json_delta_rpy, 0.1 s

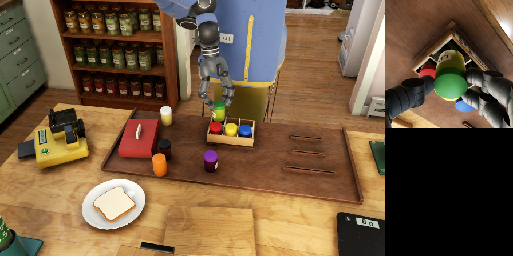R 564 -13 1009, 24 20 -95, -71 70 -3, 36, tips 0 -29 176, 15 30 178, -15 29 178. Base. Camera 1587 163 1714, -76 -21 -62, -24 97 -3

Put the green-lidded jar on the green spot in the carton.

{"arm": {"position": {"x": 1.3, "y": 0.0, "z": -8.1}, "rotation": {"roll": 0.5, "pitch": 0.4, "yaw": 0.0}, "grip": 0.14}}
